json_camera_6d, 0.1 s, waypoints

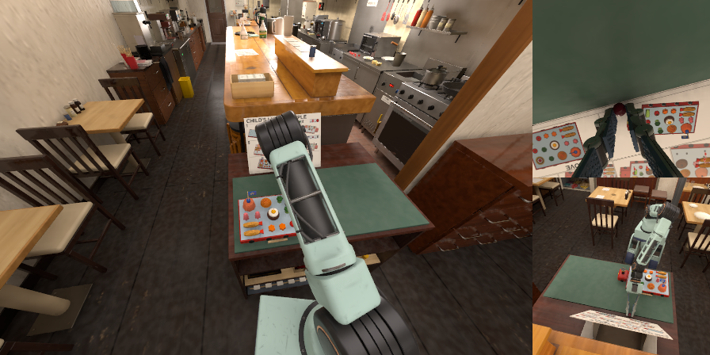R 78 -42 983, -12 -17 98, -99 11 -10, 17. Base. Camera 706, 0 -70 -71
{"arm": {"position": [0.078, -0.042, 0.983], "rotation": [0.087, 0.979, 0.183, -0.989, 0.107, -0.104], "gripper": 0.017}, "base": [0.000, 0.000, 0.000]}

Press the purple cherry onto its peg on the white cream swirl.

{"arm": {"position": [0.078, -0.054, 0.965], "rotation": [0.095, 0.978, 0.185, -0.987, 0.116, -0.108], "gripper": 0.000}, "base": [0.000, 0.000, 0.000]}
